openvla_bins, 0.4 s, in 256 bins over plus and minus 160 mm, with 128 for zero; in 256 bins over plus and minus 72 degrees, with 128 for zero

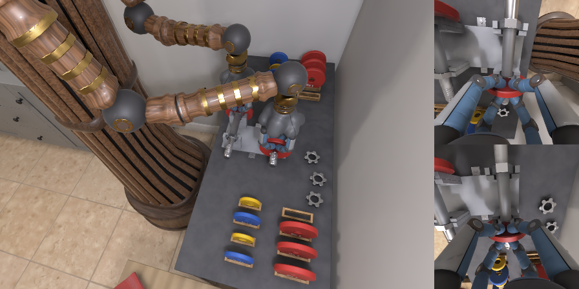R 202 -7 823, 9 54 84, 44 73 -52, 17, tips 0 -19 175, 17 -3 175, -3 18 175, -18 4 175. L 83 -151 930, 10 53 84, -83 52 -23, 17, tips 0 19 175, 18 3 175, -3 -17 175, -18 -3 175. Base. Camera 1621, -9 -54 -84

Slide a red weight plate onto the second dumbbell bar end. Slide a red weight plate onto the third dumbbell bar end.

128 130 131 128 128 128 3 130 116 136 140 115 137 116 142 138 115 141 137 128 129 131 128 128 128 3 129 140 135 140 140 136 117 114 138 114 115 138 128 128 128
